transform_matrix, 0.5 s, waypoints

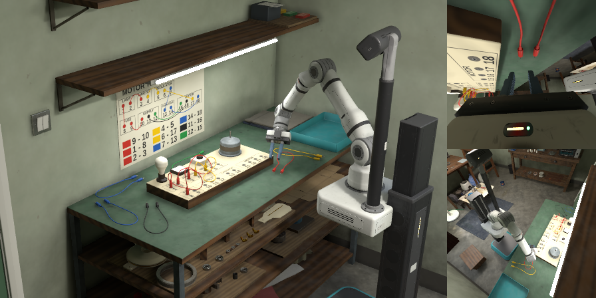R 539 21 73, -33 61 -72, -88 -47 0, 28. Base. Camera -1267 2177 1337, 65 -65 -40, -71 -71 1
matrix: 0.334 -0.883 -0.330 0.539 -0.635 -0.469 0.614 0.021 -0.697 0.004 -0.717 0.073; gripper: 0.028
base: 0.000 0.000 0.000

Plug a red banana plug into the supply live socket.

matrix: 0.337 -0.883 -0.327 0.539 -0.636 -0.469 0.613 0.021 -0.694 0.001 -0.720 0.049
